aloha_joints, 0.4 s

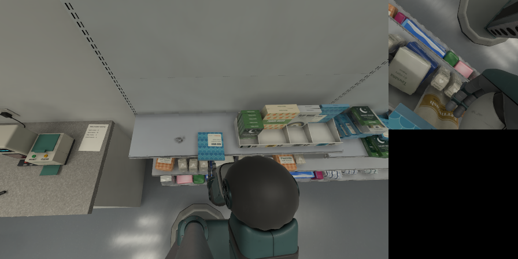R joints -96 44 139 -34 -171, 36 431 118, 0 93 -37, -9 -37 -92, 33, tips 15 23 124, 21 71 125, 4 71 125. Torso joints 938. Base. Head 90 62. Camera -60 239 890, 0 47 -88, 100 0 0
[-1.673, 0.769, 2.424, -0.600, -2.983, 0.34, 0.015, 0.023, 0.124, 0.021, 0.071, 0.125, 0.004, 0.071, 0.125, 0.938, 0.000, 0.000, 0.000, 1.569, 1.081]

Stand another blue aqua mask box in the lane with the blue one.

[-1.669, 0.769, 2.396, -0.572, -2.986, 0.35, 0.015, 0.023, 0.124, 0.021, 0.071, 0.125, 0.004, 0.071, 0.125, 0.938, 0.000, 0.000, 0.000, 1.567, 1.081]
